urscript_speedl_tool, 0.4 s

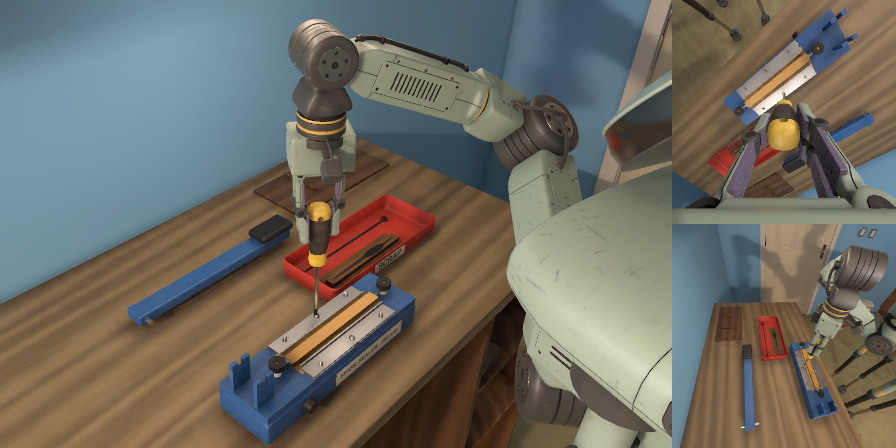R -3 549 787, 0 100 0, -98 0 -20, 31. Base. Camera 793, 2 57 82, 100 -4 0

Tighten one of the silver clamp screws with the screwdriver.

speedl(in_tool([0.005, -0.001, 0.000, 0.00, -0.01, -2.04]), a=5)
rq_move(209)
set_base([0.000, 0.000, 0.000])
